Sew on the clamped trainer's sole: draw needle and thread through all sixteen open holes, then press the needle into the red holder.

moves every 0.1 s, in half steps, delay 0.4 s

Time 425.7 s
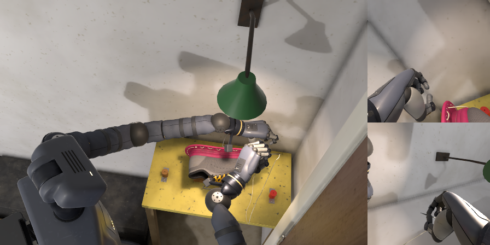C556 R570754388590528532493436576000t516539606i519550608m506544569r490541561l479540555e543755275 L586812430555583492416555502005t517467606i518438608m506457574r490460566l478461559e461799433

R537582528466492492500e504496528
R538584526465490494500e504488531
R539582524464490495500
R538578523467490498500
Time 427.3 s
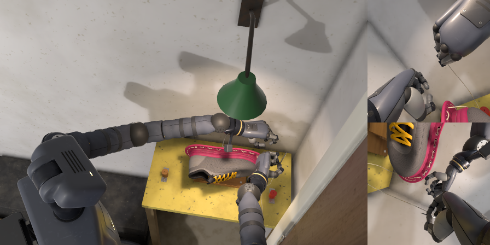C556 R591800404591532527471500596000t516539606i519550608m506544569r490541561l479540555e545755294 L585812430555583492416555502005t517467606i518438608m506457574r490460566l478461559e461799433

hold
hold
hold
hold
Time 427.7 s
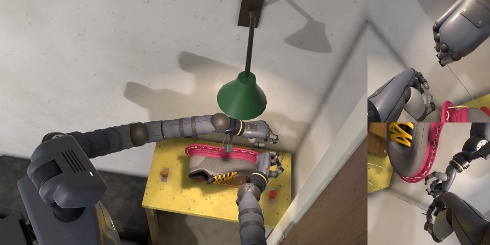C556 R591800404591532527471500596000t516539606i519550608m506544569r490541561l479540555e545755294 L585812430555583492416555502005t517467606i518438608m506457574r490460566l478461559e461799433

hold
hold
hold
R509512502505492496500
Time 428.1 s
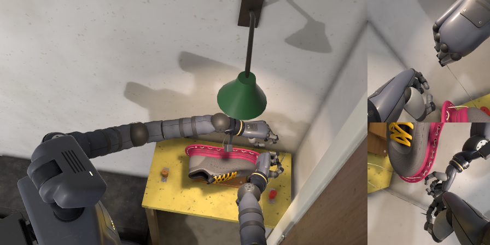C556 R591800404591532527471500596000t516539606i519550608m506544569r490541561l479540555e545755294 L585812430555583492416555502005t517467606i518438608m506457574r490460566l478461559e461799433

R519528502509486492500
R526542499511482488500
R529546502512478487500
R526552499508482489500
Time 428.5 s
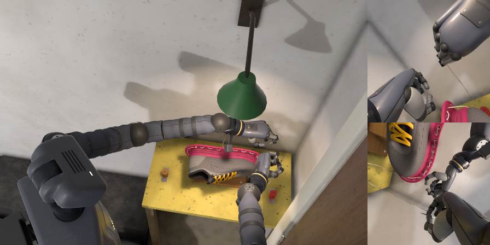C556 R592801405591531530469499595000t516539606i519550608m506544569r490541561l479540555e545758293 L585812430555583492416555502005t517467606i518438608m506457574r490460566l478461559e461799433

R520554497506488492500
R511554498505494494500
R507556498502498497500
R503554500e447584527
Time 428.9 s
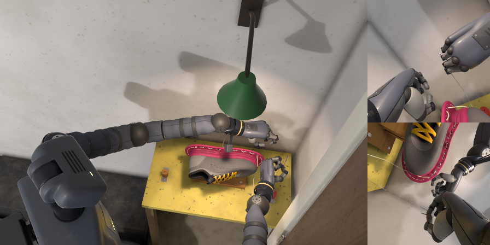C556 R598810405588521544456495590000t516539606i519550608m506544569r490541561l479540555e541781290 L586812430555583492416555502005t517467606i518438608m506457574r490460566l478461559e461799433

R502554501e445574533
R502554501
R503550500
R503544500
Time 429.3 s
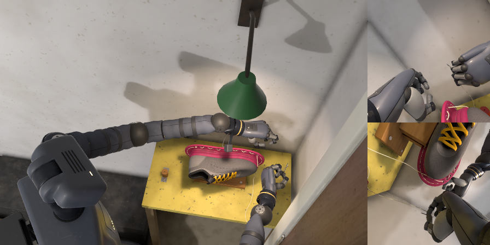C556 R599822405586518547453494588000t516539606i519550608m506544569r490541561l479540555e530802293 L585812430555583492416555502005t517467606i518438608m506457574r490460566l478461559e461799433

R502534501
R500518500
R500504500
hold
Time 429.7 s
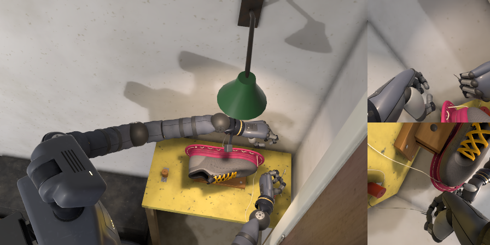C556 R600834405587518547453494588000t516539606i519550608m506544569r490541561l479540555e521813301 L585812430555583492416555502005t517467606i518438608m506457574r490460566l478461559e461799433

hold
hold
hold
hold
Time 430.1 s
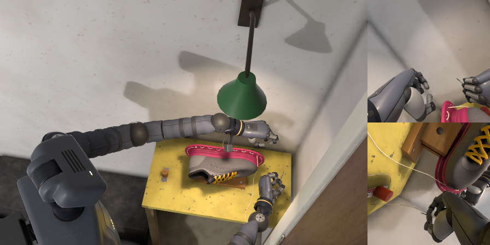C556 R600836405587518547454494588000t516539606i519550608m506544569r490541561l479540555e519814303 L585812430555583492416555502005t517467606i518438608m506457574r490460566l478461559e461799433

R500498500
hold
hold
hold
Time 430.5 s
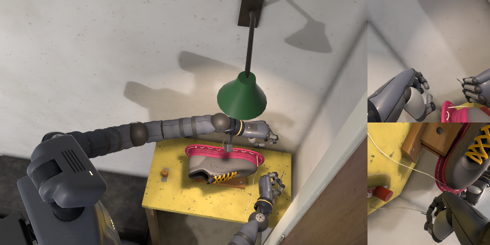C556 R600836405587518547454494588000t516539606i519550608m506544569r490541561l479540555e519814303 L585812430555583492416555502005t517467606i518438608m506457574r490460566l478461559e461799433

hold
hold
hold
R502514501
R502532504
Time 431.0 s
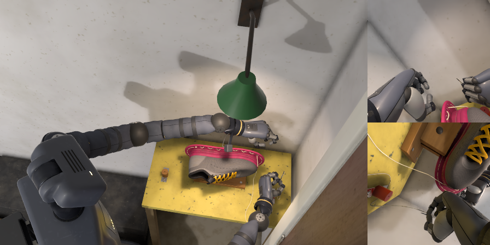C556 R600836405587518547454494588000t516539606i519550608m506544569r490541561l479540555e519814303 L585812430555583492416555502005t517467606i518438608m506457574r490460566l478461559e461799433

R498544506
R496548505
R496548505
R496546502
R497536500
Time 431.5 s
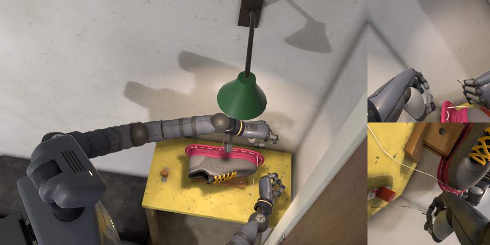C556 R600841406587518547453494588000t516539606i519550608m506544569r490541561l479540555e516816307 L585812430555583492416555502005t517467606i518438608m506457574r490460566l478461559e461799433

R497524500
R499512502
hold
hold
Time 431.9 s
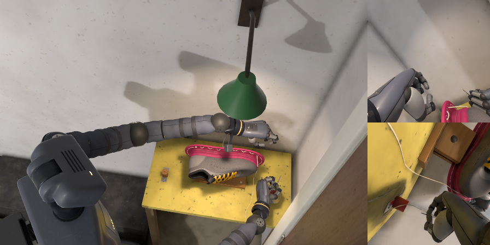C556 R599851406587518547453494588000t516539606i519550608m506544569r490541561l479540555e513816314 L585812430555583492416555502005t517467606i518438608m506457574r490460566l479461559e461799433

hold
hold
hold
R500508497
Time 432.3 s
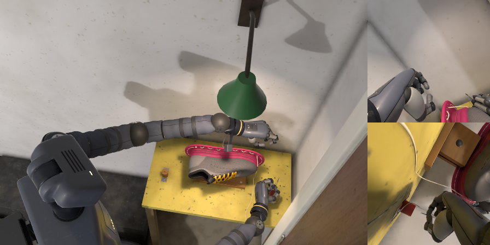C556 R599853407587517547454494588000t516539606i519550608m506544569r490541561l479540555e513816316 L585812430555583492416555502005t517467606i518438608m506457574r490460566l478461559e461799433

R501514496
R500516497
R500516497
R498514496
R498510496
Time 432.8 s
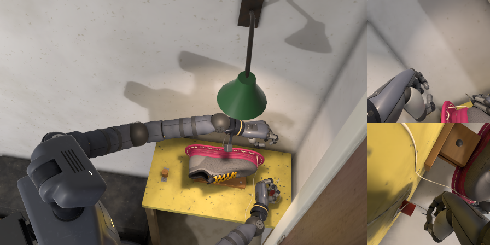C556 R599854406587518547454494588000t516539606i519550608m506544569r490541561l479540555e513816317 L585812430555583492416555502005t517467606i518438608m506457574r490460566l478461559e461799433

R500508497
R501506498
R500502500
hold
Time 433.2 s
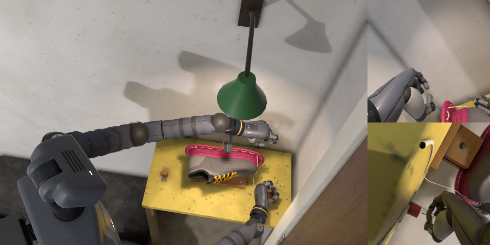C556 R599857406587517547453494588000t516539606i519550608m506544569r490541561l479540555e513815318 L585812430555583492416555502005t517467606i518438608m506457574r490460566l478461559e461799433

hold
hold
hold
hold
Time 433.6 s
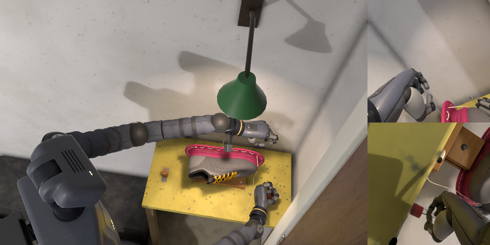C556 R599859405587518547454494588000t516539606i519550608m506544569r490541561l479540555e513814319 L585812430555583492416555502005t517467606i518438608m506457574r490460566l478461559e461799433

R498504499
R500506497
R500508497
R498508496
R498508496
R500506497t504505498
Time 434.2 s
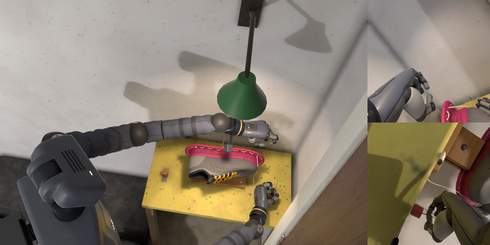C556 R599859405587518547454494588000t516539606i519550608m506544569r490541561l479540555e513814319 L585812430555583492416555502005t517467606i518438608m506457574r490460566l478461559e461799433

hold
hold
hold
Rt502503499i501498499
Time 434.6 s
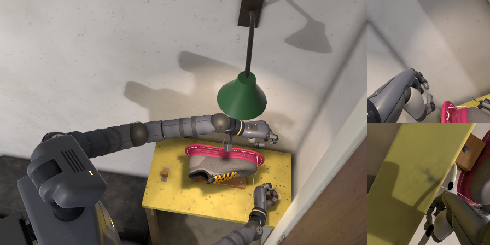C556 R599861405587518547454494588000t516539606i519550608m506544569r490541561l479540555e513813320 L585812430555583492416555502005t517467606i518438608m506457574r490460566l478461559e461799433

Rt499500500i500499500
Rt500498500i500501500
Rt500497500i499503500
Rt500495500i499505500
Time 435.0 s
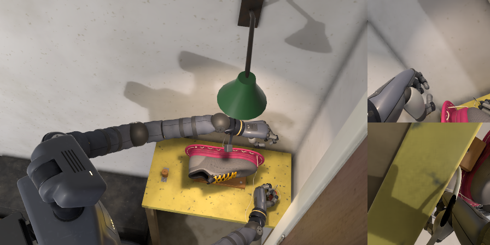C556 R599861405587518547454494588000t517539606i520550608m506544569r490541561l479540555e513813320 L585812430555583492416555502005t517467606i518438608m506457574r490460566l478461559e461799433

Rt500492500i498511500m500500501r500500501l500500501
Rt501493501i499510500m500500502r500500502l500500502
Rt501497500m500500502l500499503
Rm500500502r500500502
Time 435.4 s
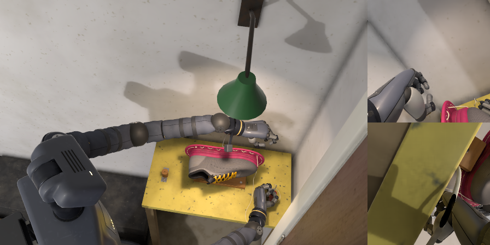C556 R599861405587518547454494588000t516536606i519553608m506544569r490541561l479540555e513813320 L585812430555583492416555502005t517467606i518438608m506457574r490460566l478461559e461799433

Rm500500502r500500502
Rm500500502r500500502l500500502
Rm500500502
Rm500500502r500499501
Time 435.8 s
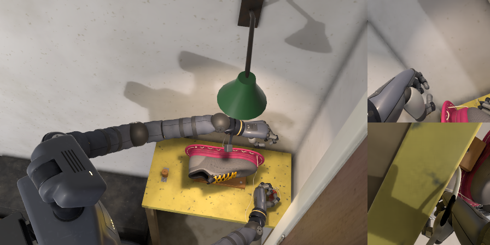C556 R599861405587518547454494588008t517531606i518563608m506544571r490541563l478539558e513813320 L585812430555583492416555502005t517467606i518438608m506457574r490460566l478461559e461799433

hold
R500494500498500499500
R500484500498500496500
R500476500498498496500
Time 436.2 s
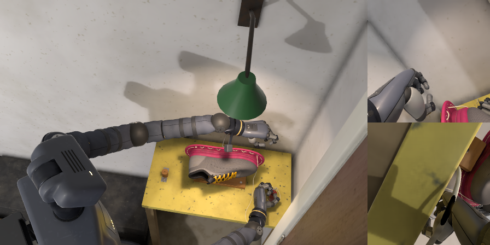C556 R599861405587518547454494588008t517531606i518563608m506544573r490541566l478539560e513813320 L585812430555583492416555502005t517467606i518438608m506457574r490460566l478461559e461799433

R500470500496498495500
R503470500496500495500
R502472501496500495500
R500478500498500496500
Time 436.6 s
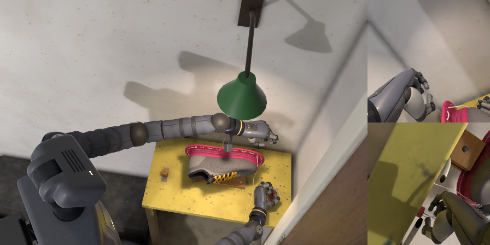C556 R599858405587516547453496588008t517531606i518563608m506544574r490540566l478539560e512815317 L585812430555583492416555502005t517467606i518438608m506457574r490460566l478461559e461799433

hold
R500498500
hold
hold
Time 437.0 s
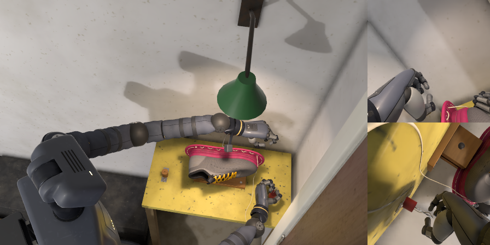C556 R599852405587515547453500588008t517531606i518563608m506544574r490540566l478539560e512817313 L585812430555583492416555502005t517467606i518438608m506457574r490460566l478461559e461799433

hold
hold
hold
hold
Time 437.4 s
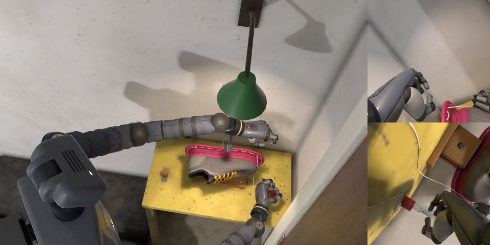C556 R599852405587514547453500588008t517531606i518563608m506544574r490540566l478539560e512817313 L585812430555583492416555502005t517467606i518438608m506457574r490460566l478461559e461799433

R500504497t500505500i500494499
R501508496
R500506497
Ri500495500
Rt500501500i500495500
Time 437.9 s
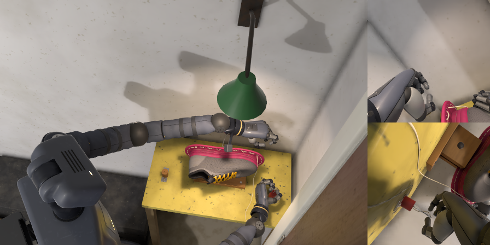C556 R599852405587514547453500588007t517531606i518563608m506544574r490540566l478539560e512817313 L585812430555583492416555502005t517467606i518438608m506457574r490460566l478461559e461799433

Rt500501500
Rt500502500i500495500
Rt500503500
Rt500504500i501495499
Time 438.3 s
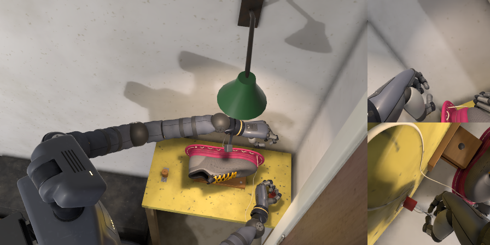C556 R600853404587514547453500588000t517536606i519556608m506544574r490540566l478539560e512817313 L585812430555583492416555502005t517467606i518438608m506457574r490460566l478461559e461799433

Rt500501499i500498499
Rt501503498i501496497m500500499r500500499l501500499
Rt501504497i501495496m500500497r500500497l501500497
Rt501505498i501495497
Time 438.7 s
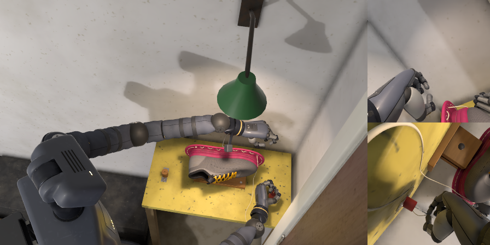C556 R599853404587514547453500588000t517538607i519552609m506544574r490540566l478539560e512817313 L585812430555583492416555502005t517467606i518438608m506457574r490460566l478461559e461799433

Rm500500497r500500497l501500497
Rm500500497r500500497l500500498
Rm500500497l500500498
Rm500500497r500501498l500501498
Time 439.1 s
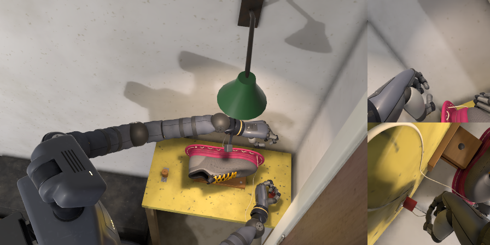C556 R599853404587514547453500588000t518538606i519551607m506544572r490540564l479539558e512817313 L585812430555583492416555502005t517467606i518438608m506457574r490460566l478461559e461799433

hold
hold
hold
hold
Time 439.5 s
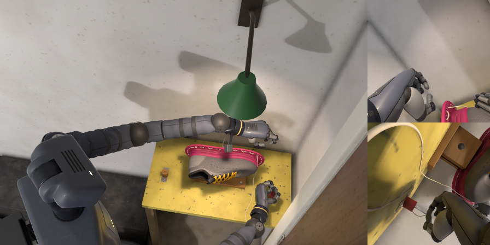C556 R599853404587514547453500588000t518539606i519551608m506544568r490540561l479539555e512817313 L585812430555583492416555502005t517467606i518438608m506457574r490460566l478461559e461799433

Rr500501500
Rm500500501r500501501l500500501
R500502500m500500502
Rr500500502l500499502
R500504500m500500502
R500508500
R500510500
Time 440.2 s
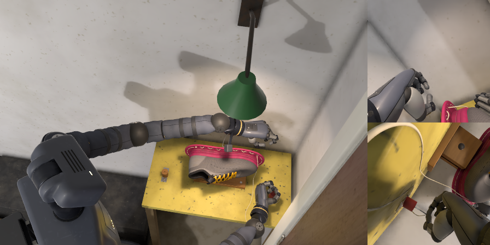C556 R600853404587514547453500588000t518539606i519551608m506544568r490541561l478540555e512817313 L585812430555583492416555502005t517467606i518438608m506457574r490460566l479461559e461799433

R501510498
hold
hold
L502502501
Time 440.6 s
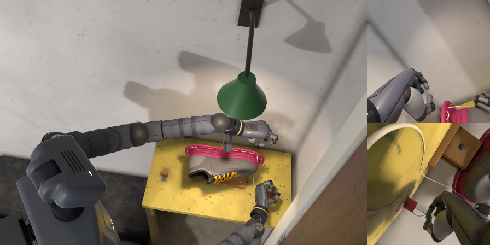C556 R599853404587514547453500588000t517539606i519551608m506544569r490541562l478539556e512817314 L585812430555583492417555502005t517467606i518438608m506457574r490460566l478461559e461799433

hold
Rm500500501
R502504497t501500500i500500499m500500502r500500501l501500501
R502502497t501493500i499509500m500500502r500500502l501500502
Rt500490500i498514500m500500503r500499503l501499502
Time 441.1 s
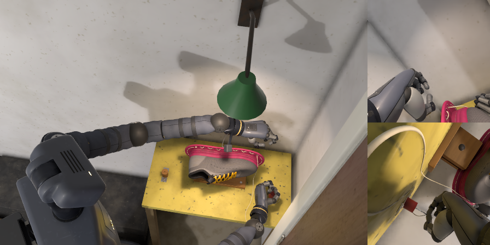C556 R599854404587514547453500588000t517539606i519551608m506544570r490541562l478539556e512817314 L585812430555583492417555502005t517467606i518438608m506457574r490460566l478461559e461799433

Rt500490502i498513501r500499503l500500502
Rt500494501i499507500m500500502
R497496500t500497500
R485494494
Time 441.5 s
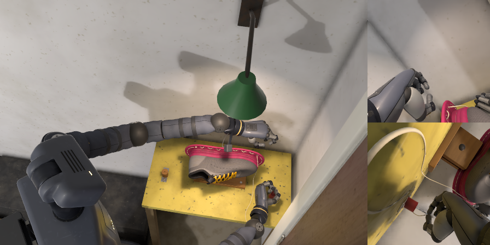C556 R600854404587515546453500588002t518534606i518559607m507543572r490541564l479539558e512817313 L585812430555583492416555502005t517467606i518438608m506457574r490460566l478461559e461799433

R472490484
R460478473500502500500
R455460466
R465438466501506498500
